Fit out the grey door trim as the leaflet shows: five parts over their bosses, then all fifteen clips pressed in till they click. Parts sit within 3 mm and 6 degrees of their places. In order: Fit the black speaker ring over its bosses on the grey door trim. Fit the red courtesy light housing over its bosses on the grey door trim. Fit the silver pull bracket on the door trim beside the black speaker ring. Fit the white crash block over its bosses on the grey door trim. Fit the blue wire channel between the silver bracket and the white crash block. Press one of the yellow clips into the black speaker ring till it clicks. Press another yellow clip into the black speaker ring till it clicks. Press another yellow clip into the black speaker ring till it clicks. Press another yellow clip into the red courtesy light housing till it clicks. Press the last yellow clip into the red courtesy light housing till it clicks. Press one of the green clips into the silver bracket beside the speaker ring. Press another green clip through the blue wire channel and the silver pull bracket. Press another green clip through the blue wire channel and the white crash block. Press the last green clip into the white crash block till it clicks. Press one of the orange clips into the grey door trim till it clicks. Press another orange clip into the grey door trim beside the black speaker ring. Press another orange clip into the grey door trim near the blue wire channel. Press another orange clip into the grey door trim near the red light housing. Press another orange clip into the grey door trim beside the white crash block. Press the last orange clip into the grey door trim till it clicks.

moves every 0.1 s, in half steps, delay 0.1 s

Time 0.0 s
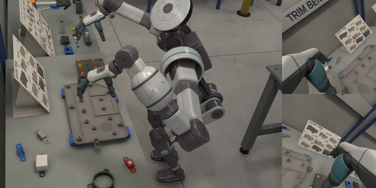C540 R455762672500600501400500492119t521486652i530630654m506630655e466756777 L480759546500600499600500508119t521513652i530370654m506370654e588772508

hold
B497501506
B488504521
B478506540
B469508554
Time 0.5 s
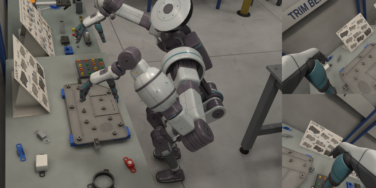C540 R459763663501600500401501487119t521486652i530630654m506630655e466756768 L490759539501600499599499513119t521513652i530370654m506370654e602772506

B466509560
B468509556
B475507544
B486504524
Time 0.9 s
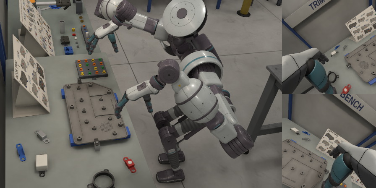C540 R478762639499600501404499472119t521486652i530630654m506630655e466756748 L527759521500600500596500527119t521514652i530370654m506370654e635773505

hold
hold
hold
hold
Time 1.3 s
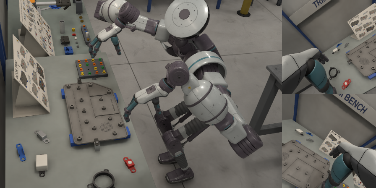C540 R479763637500600501405500470119t521486652i530630654m506630655e467756741 L531759519501600499596500529119t521514652i530370654m506370654e645773506

hold
hold
hold
hold
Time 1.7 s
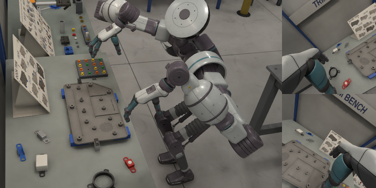C540 R480762636500600501405500470119t521486652i530630654m506630655e467756741 L532759519500600499596500530119t521514652i530370654m506370654e645772506

hold
hold
hold
Li498500500m500510500
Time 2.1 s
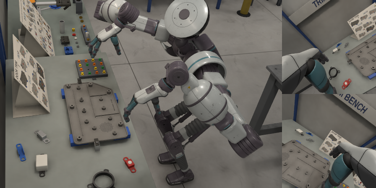C540 R480762636500600501405500470119t521486652i530630654m506630655e467756741 L532759519500600499596500530119t521514652i530370654m506370654e645772506

Li496500500m500537493
Li493500499m501564468
Li494500499m502559450
Lm503534450
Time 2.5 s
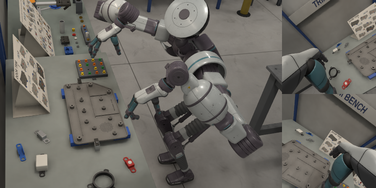C540 R480762636500600501405500470119t521486652i530630654m506630655e467756741 L532759519500600499596500530095t521514652i524371653m506425634e645772506

hold
hold
Lm500500496
hold
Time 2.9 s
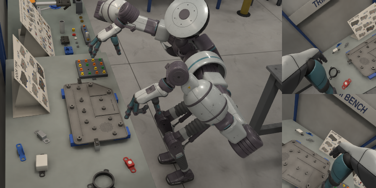C540 R480762636500600501405500470119t521486652i530630654m506630655e467756741 L532759519500600499596500530085t521514652i522371653m508445593e645772506

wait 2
Ri499500500m500492500
Ri496500500m500468494
Ri493500499m501439471
Ri493500499m502438446
Rm502463453
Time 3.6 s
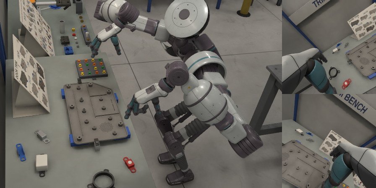C540 R480762636500600501405500470104t521486652i526629653m506592645e467756741 L532759519500600499596500530086t521514652i522371653m508445593e645772506

Rm501488474
Rm501497491
Rm501499493
hold
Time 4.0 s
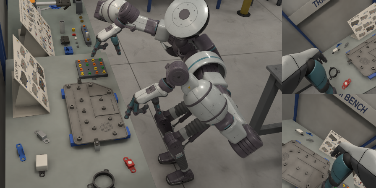C540 R480762636500600501405500470086t521486652i522629653m508555598e467756741 L532759519500600499596500530086t521514652i522371653m508445593e645772506

hold
hold
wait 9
R489516513t500503501i500490502e506496528 L490520490t500499500i500501500
R476536528500498500500t500507501i500486502e514492569 L477540479500502500500
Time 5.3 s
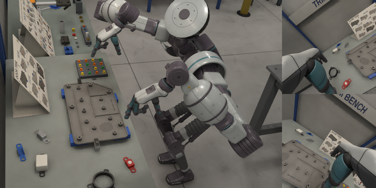C540 R480762636500600501405500470086t521486652i521629653m509555593e467756741 L532759519500600499596500530086t521514652i522371653m508445593e645772506

R460554544500492500500t500510501i500485501e525488605 L465564469500508500500
R453564554500484500500t500510500i500489500e533500620 L456574463500512500500
R448574561500480500500t500510500i500490500e531540616 L452588458500516500500
R446578562497480500500t500510500i500490500e533562610 L450588455498516501500
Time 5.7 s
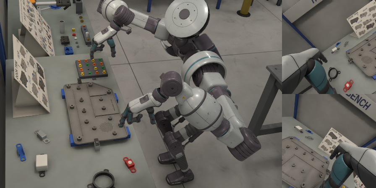C540 R473772644499600501406500465066t522497653i522612654m509555593e472755759 L525770513501600500597499525084t522513652i522372653m508445593e645778506

R445582563499480498500t500511500i500489500 L448592454498516501500
R444580566499480498500t500511500i500489500 L448590454498516501500
R444580566497480500500t499511500i500489500 L450592455500518500500
R446578565498480501500t500511500i501489500 L448590454500518500500
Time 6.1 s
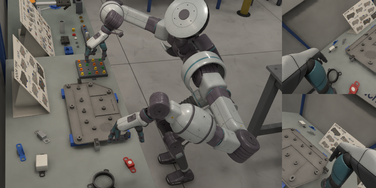C540 R460790659500600501413501450044t522511653i522596655m509555593e481771785 L514791503501600500599499512084t521513652i522372653m508445593e644778506

R448574561498480501500t500511500i501490500e552540578 L448582454498516501500
R450572557500482500500t500510500 L448574454500514503500
R450566557500482500500t500510500i500496500 L448570454500514503500e458378506
R450564557500482500500t500510500i500496500 L447570455500514503500e436392507
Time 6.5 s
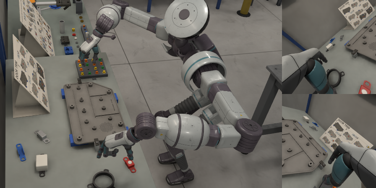C540 R450805671500600501421500438025t521525653i523585655m509555593e491779799 L504808494502600500600498500084t521513652i522372653m508445593e639754506

R455564550497484500500t500501500 L454568462500512503500e436430505
R466566538497486500500t501510498i502486497m500500497 L469572475500512503500e454480499
R479558523498490501500t500501500i500499500m499500500 L486564488
R493546510i500501500m500500501 L496552495500504503500
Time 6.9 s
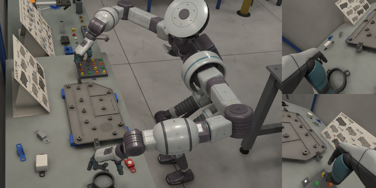C540 R442817680500600500428500431016t521531653i523579654m509555592e497782805 L496821487501600500600499492084t521513652i522372653m508445593e630745507

R501532502t501508499i501495499m500500499 L500532497
R501520502t500500501i500503501m500500501 L500518500
R500508500t500503499i499500500 L498506501
Rt499497500i499506501
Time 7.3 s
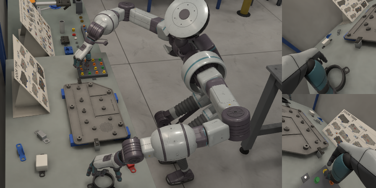C540 R441825681499600500429500429008t522537653i524576654m509555591e499785807 L496829486500600500599500490084t521513652i522372653m508445593e628748506

Rt499498500 L500500500
R500500500
hold
hold
hold
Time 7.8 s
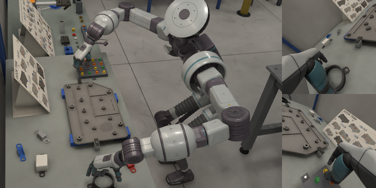C540 R441825681499600500429499429014t521534653i523581654m508555593e499785807 L496829487500600500599500490084t521513652i522372653m508445593e628748506

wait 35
L500504500
L500520500499500498500
L500538503
L500540503
L500528500
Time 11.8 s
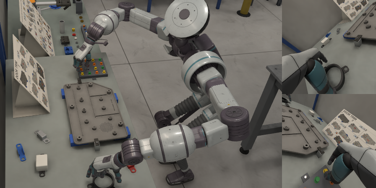C540 R441825681499600500429499429014t521534653i523581654m508555593e499785807 L496833487501600499599499490084t521513652i522372653m508445593e627748506

L500512500
L500504500
hold
hold
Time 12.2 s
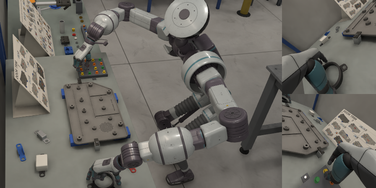C540 R441825681499600500429499429014t521534653i523581654m508555593e499785807 L496836487501600499599499490084t521513652i522372653m508445593e626749506

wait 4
Lt500492501i499511502
Lt500490501i499512502
Lt500491501i500510501
Lt500493500i500506500
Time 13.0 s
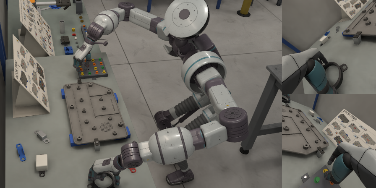C540 R441825681499600500429499429014t521534653i523581654m508555593e499785807 L496836487501600499599499490069t522503653i521383654m508445593e626749506

Lt500493500i500506500
Lt500498500i500502500
Lt500495501i501506501m500500499
Lt500490501i501511501m500501496
Lt500486501i501514501
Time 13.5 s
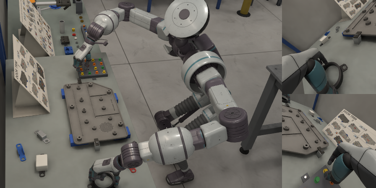C540 R441825681499600500429499429014t521534653i523581654m508555593e499785807 L496837487501600499599499490065t522501653i522386654m508445592e626749506

Lm501500496
Lt500486501i500514501m501500496
Lm500500496
Lm500500496
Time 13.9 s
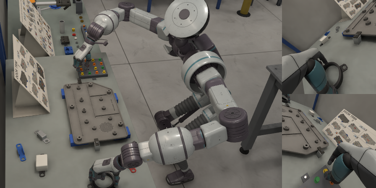C540 R441825681499600500429499429014t521534653i523581654m508555593e499785807 L496836487501600499599499490063t522500653i521387654m509446586e626749506

hold
Lm500500496
hold
Lm500500497
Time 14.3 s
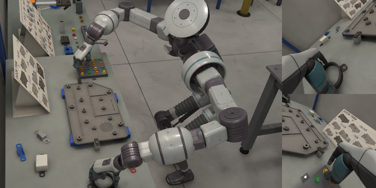C540 R441825681499600500429499429014t521534653i523581654m508555593e499785807 L496836487501600499599499490063t522500653i521387654m509446581e626749506

Lm500499498
L500498500
L500494500
L500484500
L500466500
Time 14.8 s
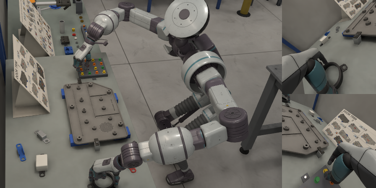C540 R441825681499600500429500429014t521534653i523581654m508555593e499785807 L496836487501600499599499490064t522500653i521387654m509445579e627749506

L501444502
L500420503500502500500
L499406513e509468508
L498404531499504498500
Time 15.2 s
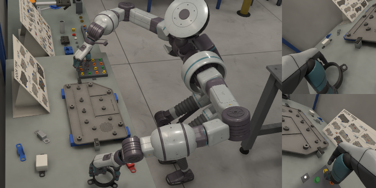C540 R441825681499600500429499429014t521534653i523581654m508555593e499785807 L496826487501600499599499490064t522500653i521387654m509445579e629747506

L497420560499504498500
L496452590502504499500
L495478608502504499500
L492494615502506499500
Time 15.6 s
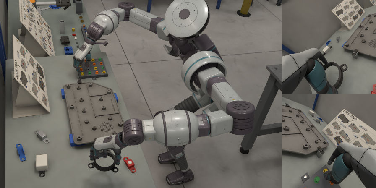C540 R441825681499600500429499429014t521534653i523581654m508555593e499785807 L495810498501600499599499487064t521500653i521387654m509445579e631740508

L491500616e489458513
L492502618500504500500e485450516
L492500618500504500500e480450517
L494500616503506500500e474448519
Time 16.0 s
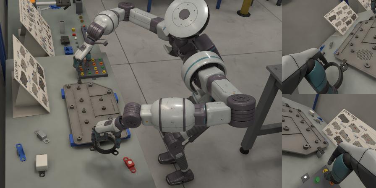C540 R441825681499600500429500429014t521534653i523581654m508555593e499785807 L494809522501600498599498484064t521500653i521387654m509445579e629732511

L494500616503506500500e465444523
L494500616
L492502615501504502500
L490504612501506502500
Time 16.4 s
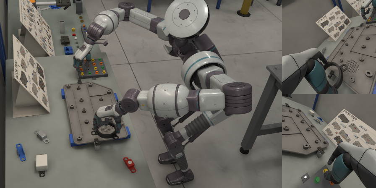C540 R441825681499600500429500429014t521534653i523581654m508555593e499785807 L493809546501600498598498481064t522500653i521387654m509445579e623719516

L494518596
L495538571502504499500e446458527
L498548541e453474520
L499548516
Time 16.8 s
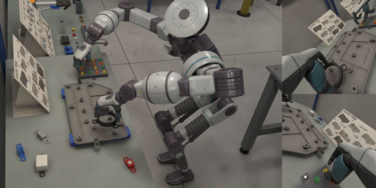C540 R441825681499600500429500429014t521534653i523581654m508555593e499785807 L491813565501600498598498478064t522500653i521387654m509445579e611707523

L498536501
L500520497501500502500
L502508499
hold
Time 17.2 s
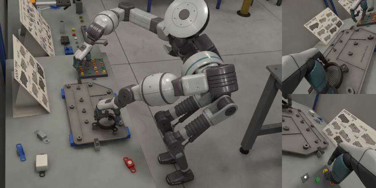C540 R441825681499600500429500429014t521534653i523581654m508555593e499785807 L491820567501600499597498477064t522500653i521387654m509445579e606706524

L500500500
hold
hold
hold
L498504501
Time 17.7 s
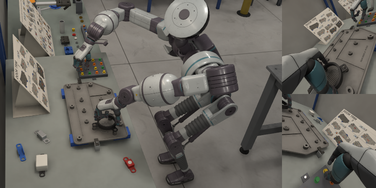C540 R441825681499600500429500429014t521534653i523581654m508555593e499785807 L491821567501600499597499477064t522500653i521387654m509445579e606707524

L497508502t499486501i502514501m500499499
L496510501
L497510500
L500512500
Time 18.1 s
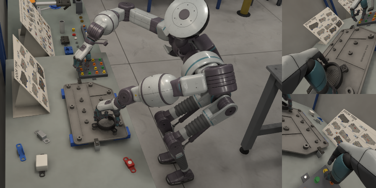C540 R441825681499600500429500429014t521534653i523581654m508555593e499785807 L490822568501600499597499478064t521500653i522387655m509444578e605707524

L500512500
L500510500
L500508500
hold
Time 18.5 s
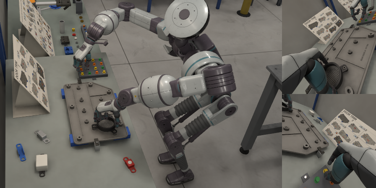C540 R441825681499600500429499429014t521534653i523581654m508555593e499785807 L490824568501600499597499478065t520500653i522387655m509444578e603707524

hold
hold
Lt501485501
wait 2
Lt500493501i500507501
L500502500t499500500i500500501
Li500499500
Lt500501500
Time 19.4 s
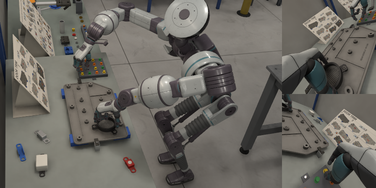C540 R441825681499600500429499429014t521534653i523581654m508555593e499785807 L491824568501600499597499478066t521502653i521386655m509444578e603707524

Li500499500
Lt500501500i500499500
L500498500t500504500i500495500m500500501
Lt500507500i500492500m500501506
Lt501506500m500500507
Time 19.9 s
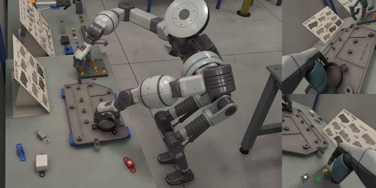C540 R441825681499600500429499429014t521534653i523581654m508555593e499785807 L491825568501600499597499477070t520504653i521383655m509444579e603707524

Lt501502500i500496499m500500507
Li500499500m500500507
Lm500501506
Lm500501505
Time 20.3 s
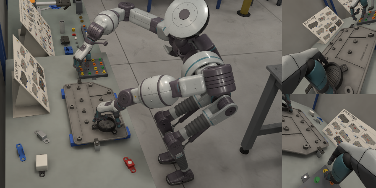C540 R441825681499600500429499429014t521534653i523581654m508555593e499785807 L491824568501600499597499477078t521509653i521378655m509444588e603707524

hold
L500496500
L500492500
L500486500
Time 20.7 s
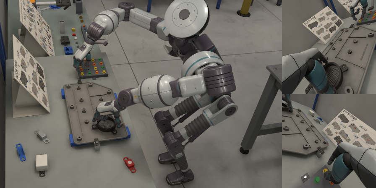C540 R441825681499600500429499429014t521534653i523581654m508555593e499785807 L491824568501600499597499478078t521509653i521376654m509445592e603707524

L500478500
L500468500
L500462500
L500468500e517494503
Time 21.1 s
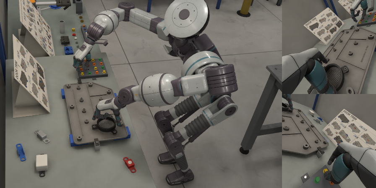C540 R441825681499600500429499429014t521534653i523581654m508555593e499785807 L490820568501600499597499477078t521509653i521376654m509445593e606707524

hold
hold
hold
L500500500
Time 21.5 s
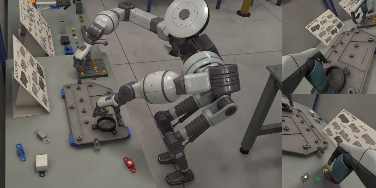C540 R441825681499600500429499429014t521534653i523581654m508555593e499785807 L490816568501600499597499477078t521509653i521376654m509445593e608706524

L502488499t500495500i500504500
L505466496t500492500i500508500
L515454479500492500500t500489500i500510500
L530458453500480500500t500490500i500509500
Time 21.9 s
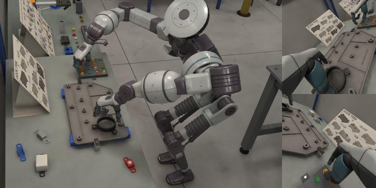C540 R441825681499600500429500429014t521534653i523581654m508555593e499785807 L491813567501600499597499478071t522504653i521381655m509445593e610706524

L547472428500472500500t500489500i500510500e578494505
L557486416500468500500t500489500i500510500e585496507
L561496411500468500500t500489500i500511500e583498508
L561502408499466498500t500490500i500510500
